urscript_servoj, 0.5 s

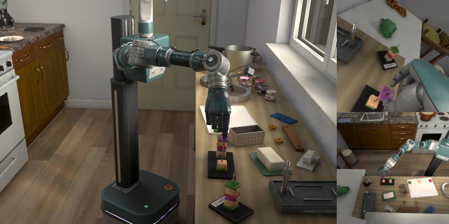R joints 112 39 -121 42 82 -70 67, 720 -475 1007, 9 5 -99, 47 -88 0, 14, tips 15 26 124, 15 67 125, 7 44 74, -10 40 66, -21 39 59. Torso joints 587. Base. Camera 1142 -1424 1500, -51 77 -38, 83 56 1
servoj([1.9608, 0.6848, -2.1082, 0.7277, 1.4361, -1.2255, 1.1675])
rq_move(217)
set_thumb([0.015, 0.026, 0.124])
set_index([0.015, 0.067, 0.125])
set_middle([0.007, 0.044, 0.074])
set_ring([-0.010, 0.040, 0.066])
set_little([-0.021, 0.039, 0.059])
set_torso([0.587])
set_base([0.000, 0.000, 0.0000])

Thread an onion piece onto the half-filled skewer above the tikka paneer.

servoj([1.9629, 0.6896, -2.1097, 0.7392, 1.4331, -1.2254, 1.1746])
rq_move(241)
set_thumb([0.015, 0.032, 0.124])
set_index([0.016, 0.060, 0.125])
set_middle([0.006, 0.044, 0.074])
set_little([-0.021, 0.039, 0.060])
set_base([0.000, 0.000, 0.0001])
